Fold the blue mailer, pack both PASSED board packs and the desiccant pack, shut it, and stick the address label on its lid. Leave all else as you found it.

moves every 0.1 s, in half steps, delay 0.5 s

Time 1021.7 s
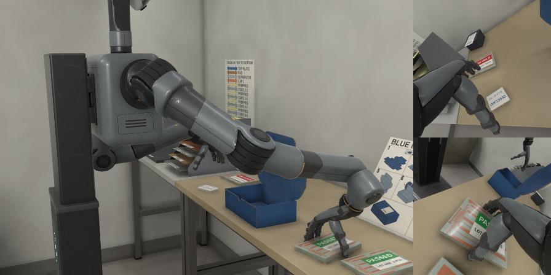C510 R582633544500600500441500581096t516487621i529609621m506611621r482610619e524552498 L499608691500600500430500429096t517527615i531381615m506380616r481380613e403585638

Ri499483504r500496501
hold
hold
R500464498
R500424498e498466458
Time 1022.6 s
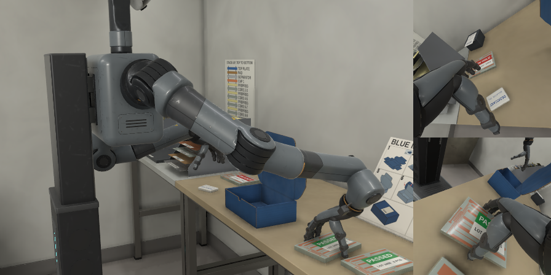C510 R582632543500600500441500581096t516488622i530610620m506611621r482610619e524552498 L499608691500600500430500429096t517527615i531381615m506380616r481380613e403585638

R473472513506550502500
R473484513506552502500i499482505m500496501r500496501e459476446
R471490513506552500500e458472450
R471492513506552500500e460472456
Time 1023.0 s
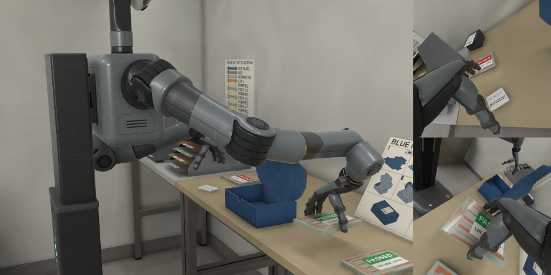C510 R581612544500600500448500585096t517489622i530611620m506611622r482610619e522545487 L499608690500600500430500429096t517527615i531381615m506380616r481380613e403586638

R471494513506550500500e464470462
R473496513504550500500t500523503i499481506r500496502e468468466
R473494513504552500500e471464471
R471494515506552500500
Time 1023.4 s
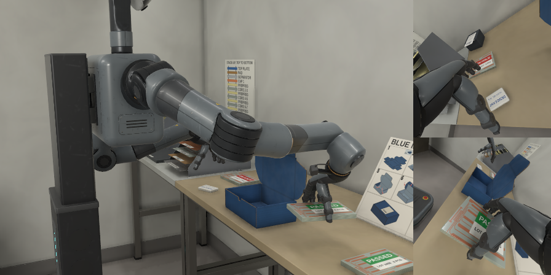C510 R576607547500600504483497599096t517489622i530611620m506611622r482610619e513540474 L499608690500600500430500429096t517527615i531381615m506380616r481380613e403586638

R471494515506550500500i499480505m500496500r500493502
R469494516506550502500
R471494517506550500500
R473494513506552500500
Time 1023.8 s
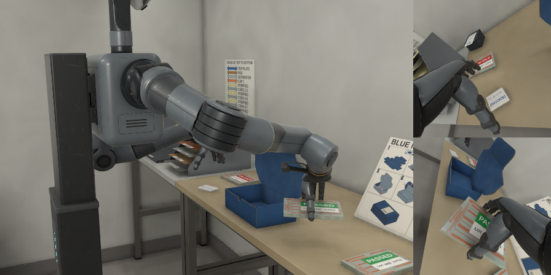C510 R570606550502600506522494597096t517489622i530611621m506611622r482611619e505533466 L499608690500600500430500429096t517527615i531381615m506380616r481380613e403585638

R473494511504554500500
R473494513504552500500i499481505m500497500r500494502
R473494515504552500500
R473496519502552500500
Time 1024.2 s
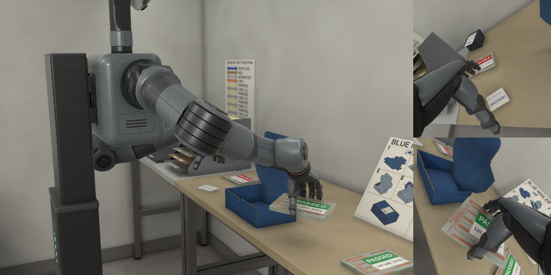C510 R563605553504600509556491582096t516489622i530611621m506611621r482610619e497533461 L499608691500600500430500429096t517527615i531381615m506380616r481380613e403585638

R468496532502550500500
R463494552502546500500
R462494580498528502500i499481505r500493502
R465496600i499481505r500493502
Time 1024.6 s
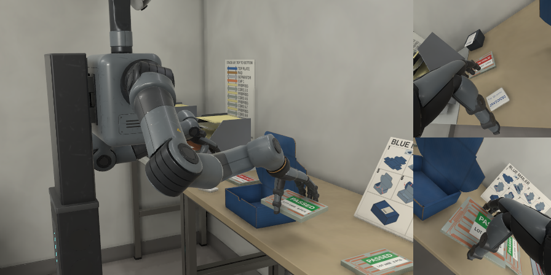C510 R558605556508599511584488553096t516489622i530611621m506611621r482610619e482554464 L499608690500600500430500429096t517527615i531381615m506380616r481380613e403585638

R473498609494490502500i499481505r500493502
R477500609492480502500i499481505r500493502
R479500607494478502500i499481505r500493502
R479500609496480500500i499481505r500493502
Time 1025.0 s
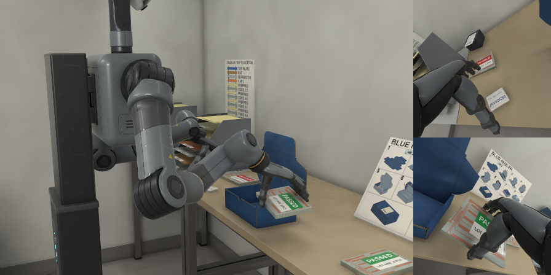C510 R551604565511599509597487520096t516489622i530611621m506611621r482610619e473571478 L499608690500600500430500429096t517527615i531381615m506380616r481380613e403585638

R481504609498486496500i499481505r500493502
R483510605500490492500i499481505r500493502e526508573
R485512591504494490500t500524503i499480505r500493502e521504563
R493510570504498490500i499480505r500493502
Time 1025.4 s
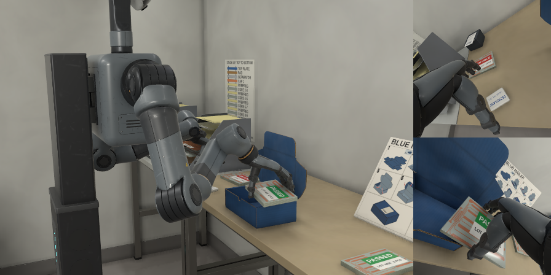C510 R545604588509599505595490528096t516489622i530611621m506611621r482610619e482581496 L499608691500600500430500429096t517527615i531381615m506380616r481380613e403585638

R496504538i499480505r500493502
R497498512i499481505r500493502
Ri499480505r500492502
R498496498502500500500i499480505r500492502
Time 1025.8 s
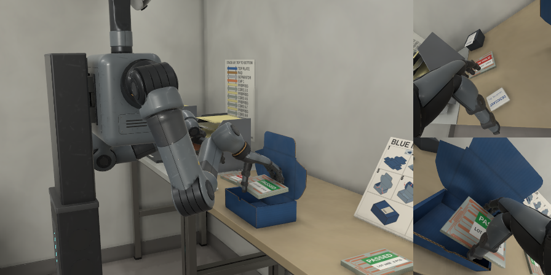C510 R542606611513599505592486537096t516489622i530611621m506611621r482610619e489584513 L499608691500600500430500429096t517527615i531381615m506380616r481380613e403585638

R500498500i500480505r500493502
R506504506502498494500i500481505r500493502
R509512510504496490500i500481505r500493502
R506524508504498490500i500480505r500493502
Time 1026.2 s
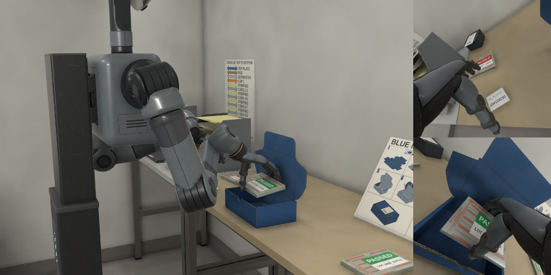C510 R541608619516599506591483537096t516489622i530611621m506611621r482610619e491584520 L499608691500600500430500429096t517527615i531381615m506380616r481380613e403585638

R502536502i500480505r500493502
R500548500498500502500i500480505r500493502
R498554498496500510500i500480505r500493502
R496560498495500514500i500480505r500493502e502500506
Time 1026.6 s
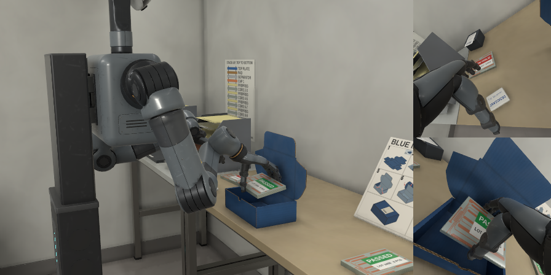C510 R542609620519598508590480538096t516489622i530611621m506611621r482610619e491584520 L499608691500600500430500429096t517527615i531381615m506380616r481380613e403585638

R498562500493500516500i500480505r500493502
R498548500493500512500i500480505r500493502
R498528500498500510500i500480505r499492502
R498512500i500480505r499492502
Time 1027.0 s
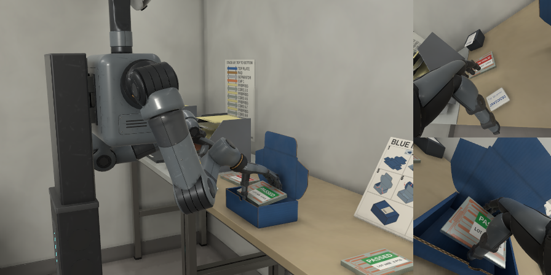C510 R543618620520598508590479539096t516489622i530611621m506611621r482610619e490584519 L499608691500600500430500429096t517527615i531381615m506380616r481380613e403585638

R498502498i500480505r499492502
Rt501525503i500480505r499493502
Ri500480505r499493502
R500504500t500518503i500485504m500498500r500494502
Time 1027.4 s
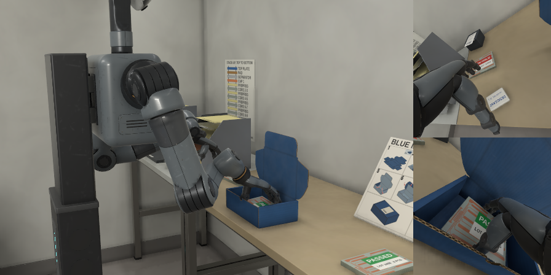C510 R542631620509599504592490539096t516489622i530611621m506611621r482610619e490584521 L499608691500600500430500429096t517527615i531381615m506380616r481380613e403585638

Rt500506501i500495502m500499500r500498501
Rt500499500i500501500m500501500r500501500
R500502498500500498500t500498500i500501499m500502499r500501499
Rt500498500i500501499m500502498r500501499
Rt501497499i500497501m500503499r500499501
